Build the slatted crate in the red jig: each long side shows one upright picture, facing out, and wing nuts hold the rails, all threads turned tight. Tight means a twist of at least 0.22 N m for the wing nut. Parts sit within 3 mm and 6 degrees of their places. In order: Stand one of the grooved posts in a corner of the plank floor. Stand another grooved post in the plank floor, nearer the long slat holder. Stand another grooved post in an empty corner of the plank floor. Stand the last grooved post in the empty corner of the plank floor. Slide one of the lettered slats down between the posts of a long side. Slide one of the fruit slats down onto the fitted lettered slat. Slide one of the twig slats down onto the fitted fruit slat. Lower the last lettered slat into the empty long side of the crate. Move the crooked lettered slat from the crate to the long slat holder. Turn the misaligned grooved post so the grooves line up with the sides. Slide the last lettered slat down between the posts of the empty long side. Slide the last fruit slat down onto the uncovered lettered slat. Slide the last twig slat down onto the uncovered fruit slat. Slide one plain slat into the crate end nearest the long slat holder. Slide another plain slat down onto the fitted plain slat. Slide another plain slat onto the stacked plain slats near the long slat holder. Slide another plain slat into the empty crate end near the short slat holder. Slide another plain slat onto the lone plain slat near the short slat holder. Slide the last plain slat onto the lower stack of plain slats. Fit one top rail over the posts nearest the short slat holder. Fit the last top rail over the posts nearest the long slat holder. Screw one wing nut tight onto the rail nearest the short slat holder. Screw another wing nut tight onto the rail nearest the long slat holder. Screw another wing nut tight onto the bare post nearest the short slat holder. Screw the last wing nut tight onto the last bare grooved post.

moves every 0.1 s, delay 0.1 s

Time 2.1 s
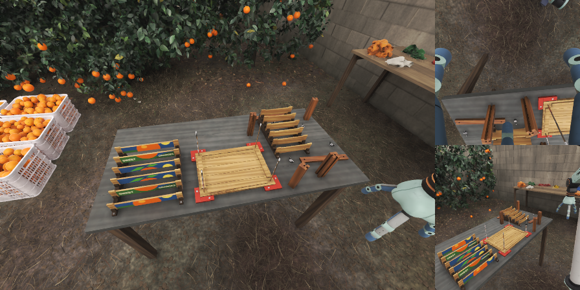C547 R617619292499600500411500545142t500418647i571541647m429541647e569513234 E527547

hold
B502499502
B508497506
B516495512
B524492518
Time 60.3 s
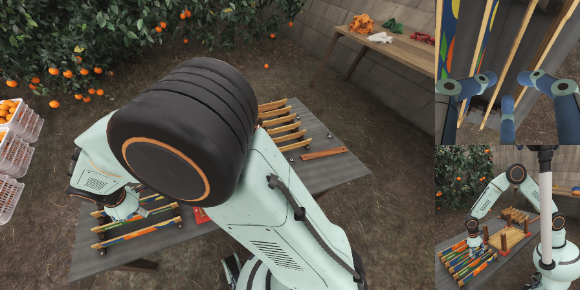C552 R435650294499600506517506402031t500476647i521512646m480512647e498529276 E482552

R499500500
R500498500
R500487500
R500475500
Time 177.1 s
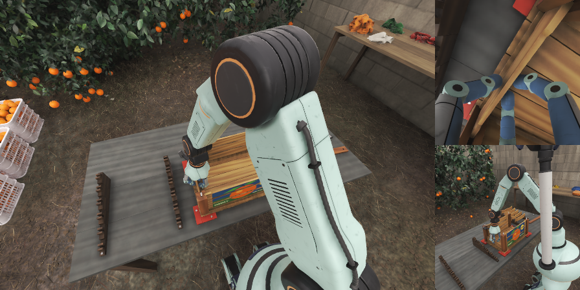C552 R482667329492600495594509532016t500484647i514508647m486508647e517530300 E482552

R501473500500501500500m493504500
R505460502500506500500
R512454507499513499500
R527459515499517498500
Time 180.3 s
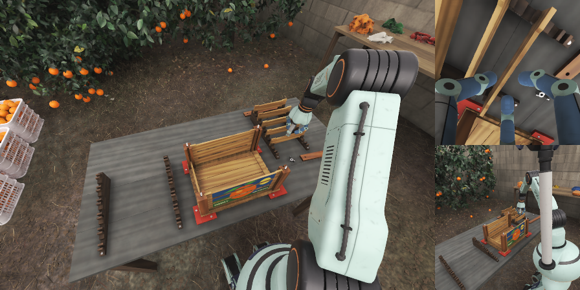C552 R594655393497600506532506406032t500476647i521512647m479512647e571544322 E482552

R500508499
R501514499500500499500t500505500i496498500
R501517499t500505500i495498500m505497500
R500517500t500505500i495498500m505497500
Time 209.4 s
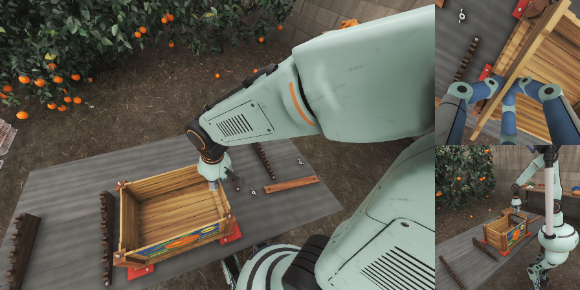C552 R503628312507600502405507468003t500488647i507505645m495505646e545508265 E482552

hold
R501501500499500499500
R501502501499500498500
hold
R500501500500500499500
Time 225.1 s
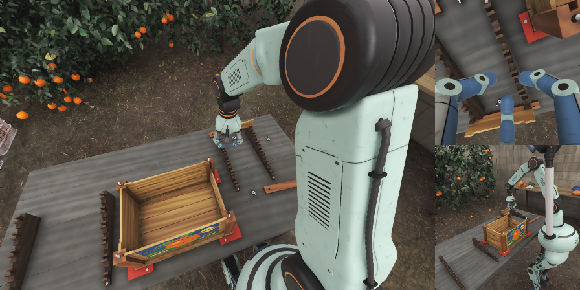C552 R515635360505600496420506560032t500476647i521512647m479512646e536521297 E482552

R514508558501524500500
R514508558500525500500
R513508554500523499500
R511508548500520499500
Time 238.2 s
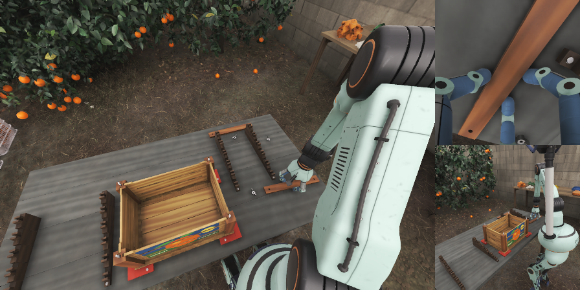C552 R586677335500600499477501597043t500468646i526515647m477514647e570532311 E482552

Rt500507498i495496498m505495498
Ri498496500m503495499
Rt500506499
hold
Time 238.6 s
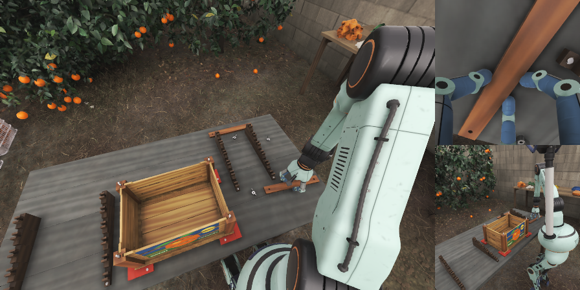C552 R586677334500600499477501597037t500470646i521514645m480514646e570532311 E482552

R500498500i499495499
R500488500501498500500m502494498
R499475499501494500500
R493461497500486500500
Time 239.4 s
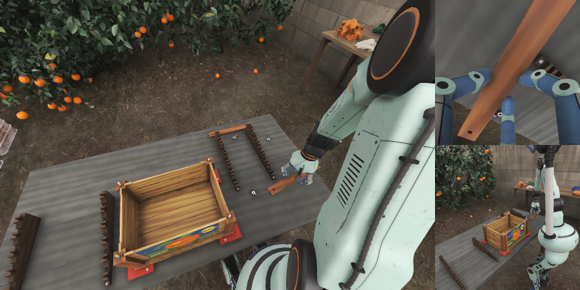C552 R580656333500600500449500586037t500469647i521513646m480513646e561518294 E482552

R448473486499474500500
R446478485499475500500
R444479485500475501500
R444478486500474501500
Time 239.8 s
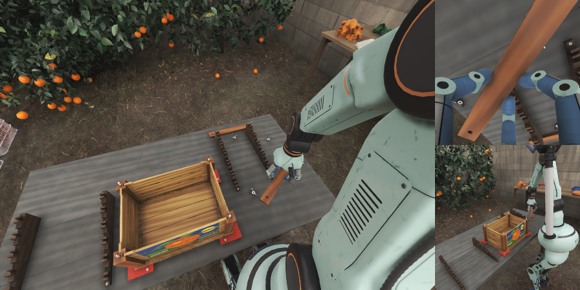C552 R556642326501600500417501555036t500469647i520513645m481513645e549509272 E482552

R444478485499474501500
R444479485499475501500
R443478485499475501500
R444478486499475501500
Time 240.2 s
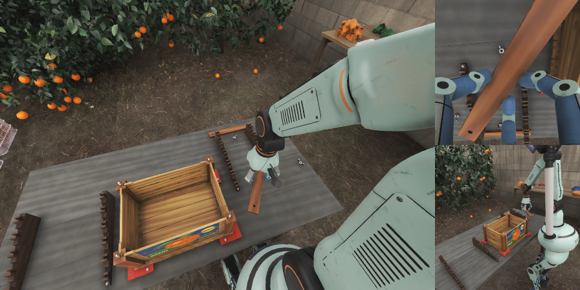C552 R532633319501600500402501520036t500469647i520513645m481513645e549507261 E482552

R444479485499475502500
R447480486499476502500
R452484487499478501500
R467497492499483501500
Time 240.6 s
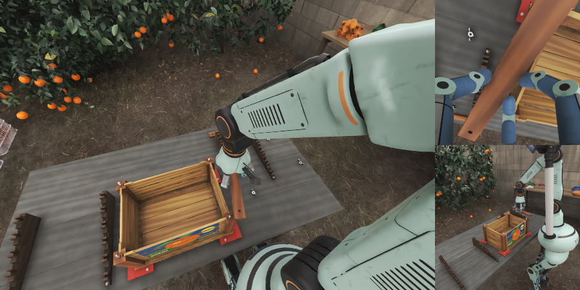C552 R512624314501600500401501487036t500469647i520513645m481513645e550506259 E482552

R481510496499487501500
R492515499500493501500
R498513500
R500507500
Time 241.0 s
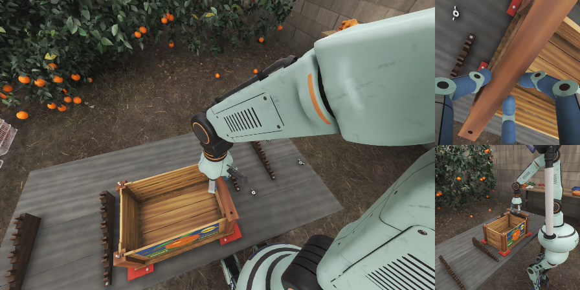C552 R503626311501600500405501468036t500469647i520513645m481513645e547507263 E482552

R500503499
hold
hold
R499501501499500499500
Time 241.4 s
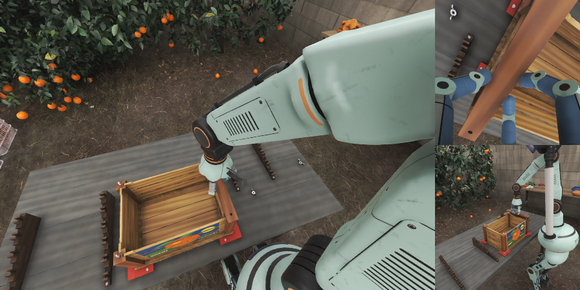C552 R502628311500600500405500468036t500469647i520513645m481513645e546507264 E482552

R498503502499500497500
R499504501
R500504500
R500504500
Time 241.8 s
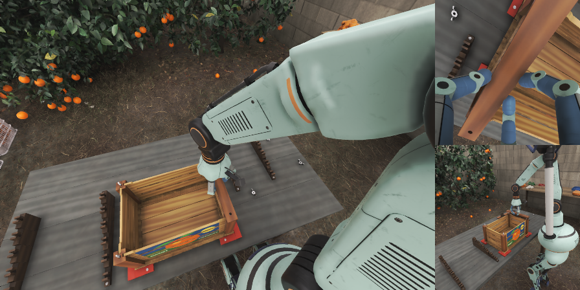C552 R502630311503600499405503468036t500469647i520513645m481513645e544508266 E482552

R500504500
hold
R500501500
hold
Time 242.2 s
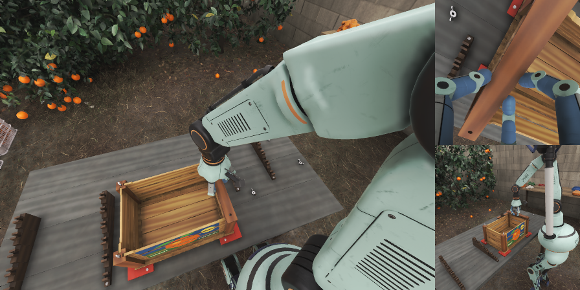C552 R502631311503600499405502468036t500469647i520513645m481513645e544508267 E482552

hold
R500504500
R500508500500500499500
R500509500
R500508501
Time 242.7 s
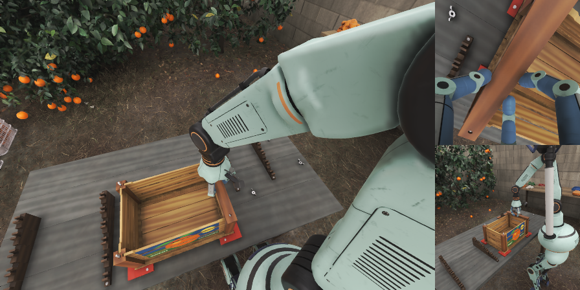C552 R502633311504600499405503468036t500469647i520513645m481513645e542508268 E482552

R500505500
hold
hold
hold
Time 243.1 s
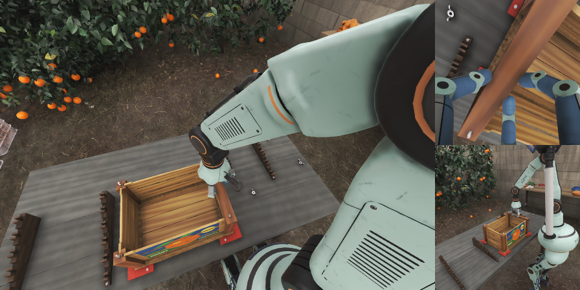C552 R502635311504600499405503468036t500469647i519513645m481513645e541509269 E482552

Rt500505498i498497499m502497499
Rt500502500i499499500m501499500
Rt500499500i501501500m499501500
Rt500497500i503502500m497502500
Rt500495500i505502500m495502500
hold
Rt500499500i505502501m495502501
Rt500501500i505501501m495501501
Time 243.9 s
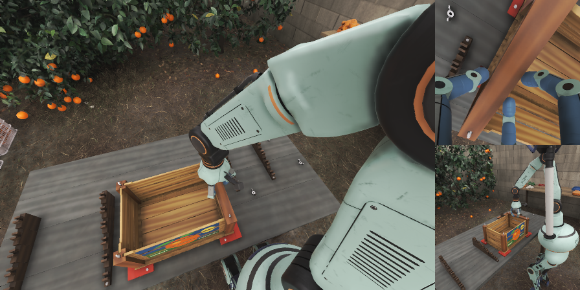C552 R502635311504600499405503468046t500464647i524516646m477516645e541509269 E482552

Rt500502500m495501501
hold
Ri502501500
hold
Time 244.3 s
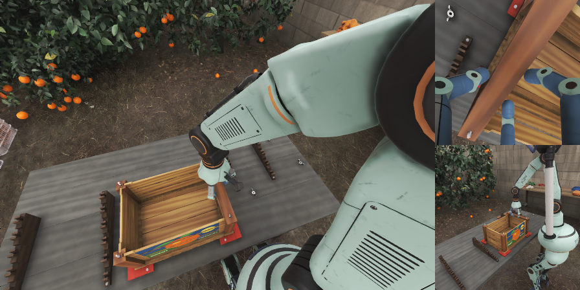C552 R502635311504600499405503468051t500466647i529517646m472517646e541509269 E482552

Ri501500500m499500500
R500498500t500495499i505503500m494503500
R501488500t500493499i507503500m493504500
R501476502500502500500i506503500
R502465509500511500500t500497500
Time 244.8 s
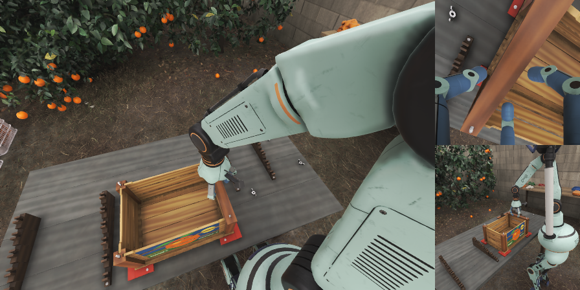C552 R502630312504600499405503469063t500460646i534520646m466520646e544508266 E482552

R504462520501520500500
R507478536501524500500
R509500550501523500500
R511515557500522500500
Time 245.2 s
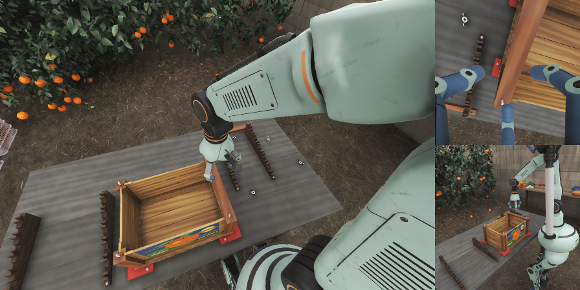C552 R505621326503600499400503501065t500459646i535520646m465521646e544508269 E482552

R511520558501521500500
R511521556501520500500
R511521556502519500500
R511521556502519500500
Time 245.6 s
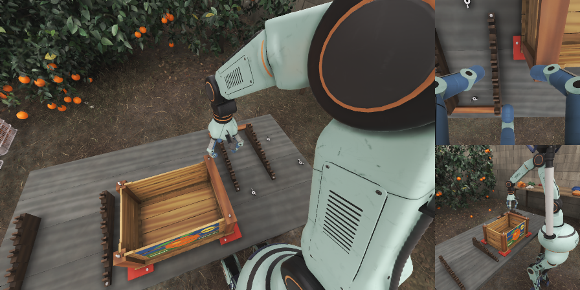C552 R509628348503600498404503527065t500459646i535520646m465521646e538513283 E482552

R511521556502520500500
R511521556501520501500
R511521556501520501500
R511522557502520500500
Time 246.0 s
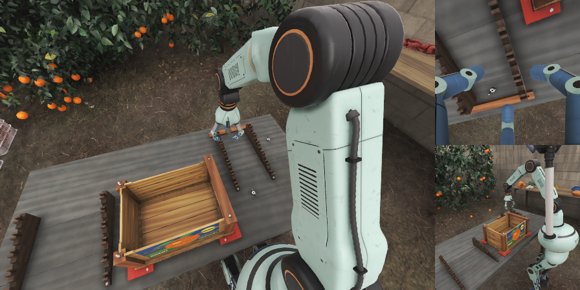C552 R514638375501600498418502557065t500459646i535520646m465521646e535528306 E482552

R511521556502519500500
R510521556501520500500
R510522556501520500500
R511523556502520501500
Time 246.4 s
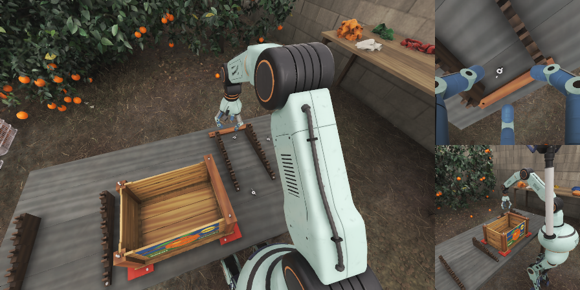C552 R518645396501600498436502577065t500459646i535520646m465521646e535541319 E482552

R510524553502520501500
R508530541501519500500
R505536528501517500500
R502532515501512500500
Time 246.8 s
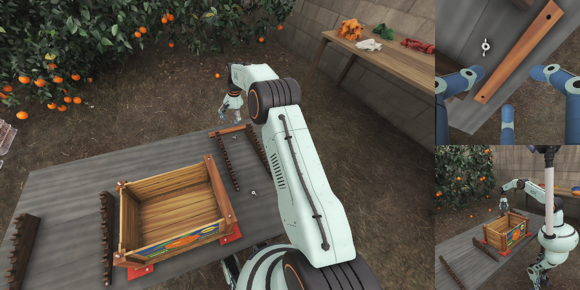C552 R522657416500600498460502592065t500459646i535520646m465521646e537565334 E482552

R500523505501506500500
R500512501
R500504500
hold
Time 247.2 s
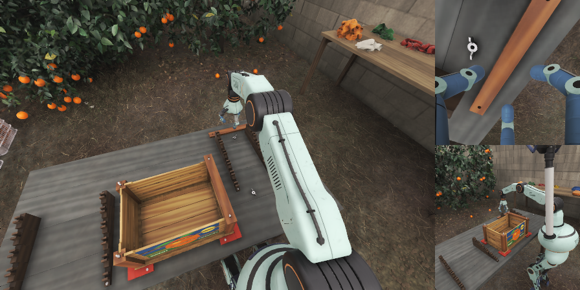C552 R522665418500600499468501595065t500459646i535520646m465521646e537575338 E482552

hold
R498511500t500504500i496498500m504497500
R497521499
R497523499t500505500i496498500
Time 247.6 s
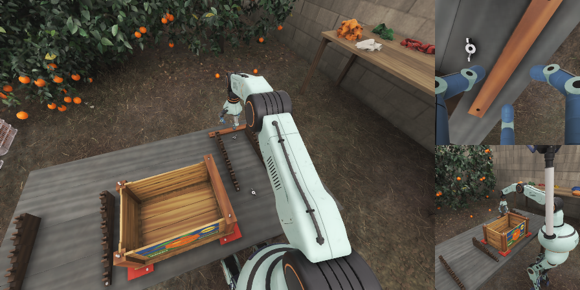C552 R521669418500600499468501595060t500462646i533519646m467519646e536578338 E482552

R499518500i496498499m504498499
R500517500t500511497i487492496m513493496
R500515500t500504499i495497499m505497499
R500508501t500499501i502501501m498501501
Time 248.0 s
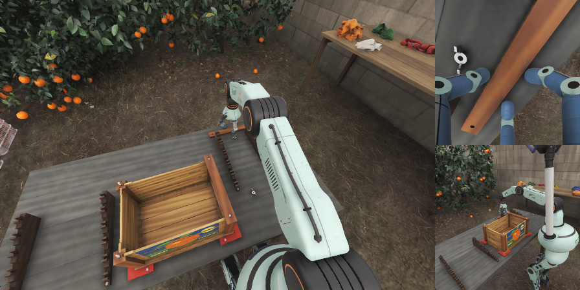C552 R521677418500600499468501595041t500470645i524514644m476514644e536582339 E482552

R500503500t500495502
Rt500496502i506503502m494503502
Rt500498500i502501501m498501501
Rt500505500i496498500m504498500
hold
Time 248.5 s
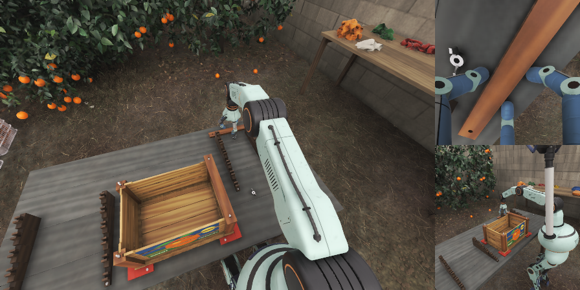C552 R521677418500600499468501595055t500465647i530518647m469518647e536583339 E482552

Ri495497500
Rt500505500i496497500m504498500
Rt500501500i496497500m504497500
Ri495497500m499500500
Ri495497500m499500500
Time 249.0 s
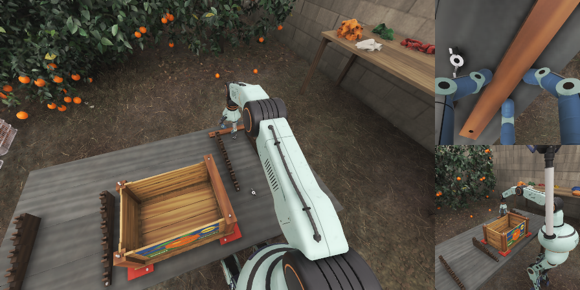C552 R521677418500600499468501595044t500470647i526515647m475515647e536583339 E482552

Rt500506499i497498499m503498499
Rt500509497i494496497m508495497
Ri495495497
Rt500508497i495494497m506495498
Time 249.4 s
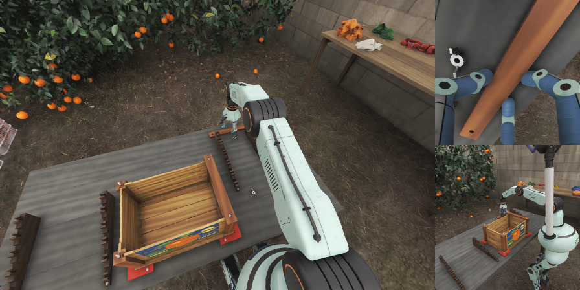C552 R521677418500600499468501595039t500471647i522515647m477515646e536583339 E482552

Ri497494498m503495499
hold
hold
R500487500501499501500
R500472500501497501500i498493498m501494499
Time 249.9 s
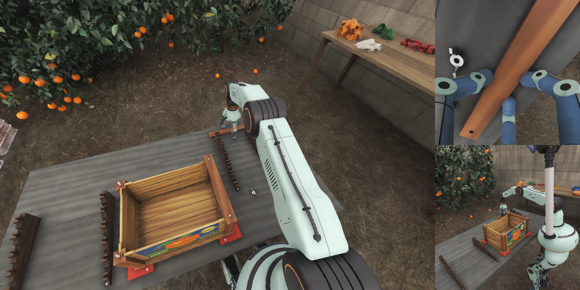C552 R521677418500600499468501595038t500471647i521514646m478515646e536583339 E482552

R500456500500494500500
R500447499499490499500
R499440499500488500500
R498439497500487500500
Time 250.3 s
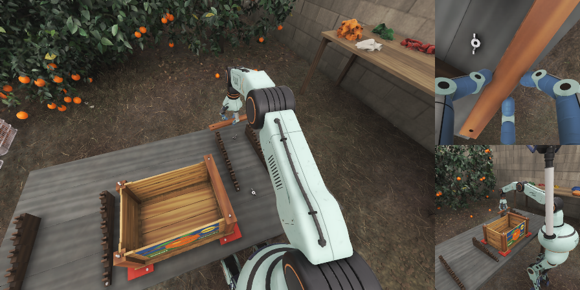C552 R521654418500600500455500589038t500470647i521514646m478514646e537569335 E482552

R493441489500486500500
R485447479499485500500i499494499m501494499
R476459467499484499500
R469471458500484499500
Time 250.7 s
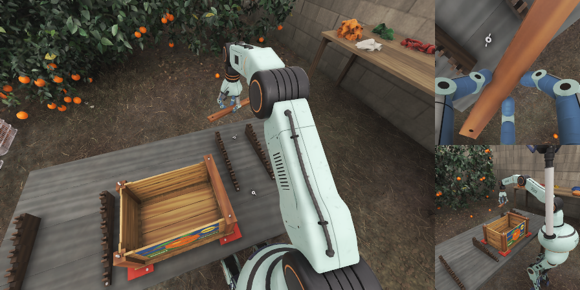C552 R516633411500600500439500579038t500470647i521513646m478514646e536556330 E482552

R466483453500486500500
R464490450499487500500
R464493450499487500500
R464493450499487500500
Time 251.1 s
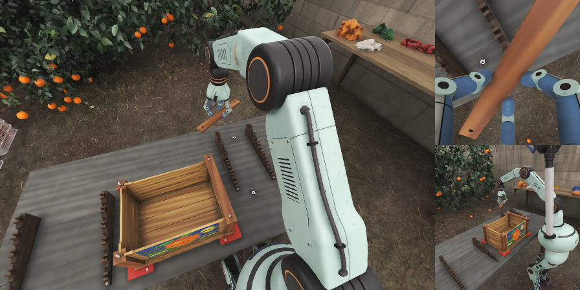C552 R500626388500600500422500562038t500470647i521513646m478514646e530534311 E482552

R463492449499487500500
R463492450499488500500
R463493450499488500500
R464493450499487500500
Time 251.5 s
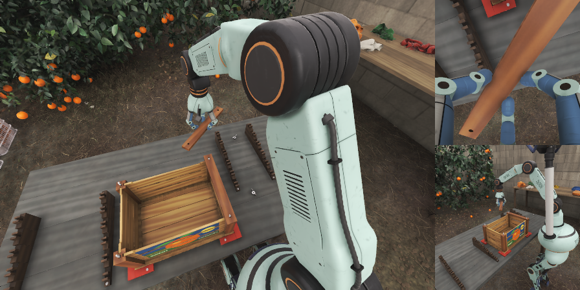C552 R484622366501600500411501546038t500470647i521513646m478514646e526525298 E482552

R464493451499487501500
R464492450499487501500
R463492449499487500500
R464493450499488500500
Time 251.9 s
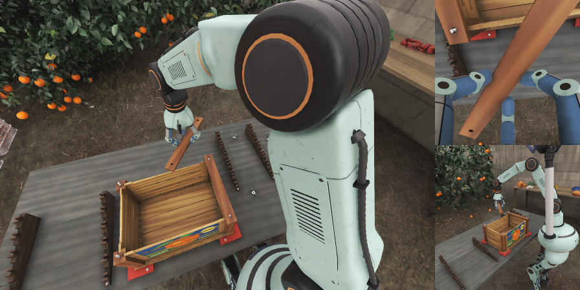C552 R471620347500600500405500530038t500470647i521513646m478514646e524521290 E482552

R464493451499488500500
R464492450499487500500
R463493450499487501500
R463493450499487501500
